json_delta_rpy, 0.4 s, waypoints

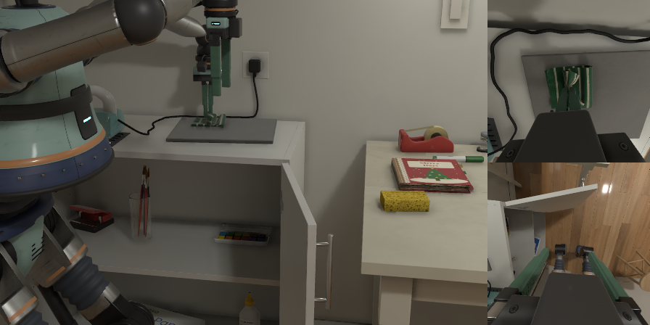R 403 77 1047, 0 0 -100, 0 -100 0, 80. L 228 671 844, 0 -1 -100, 99 14 0, 3. Camera 694 -1216 1305, -18 94 -30, 98 18 -1

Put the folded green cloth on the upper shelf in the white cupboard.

{"right": {"position": {"x": 0.1, "y": 0.0, "z": 0.0}}, "left": {"position": {"x": -3.5, "y": -0.7, "z": -0.2}, "rotation": {"roll": 0.0, "pitch": 0.1, "yaw": 0.0}, "grip": 0.39}}
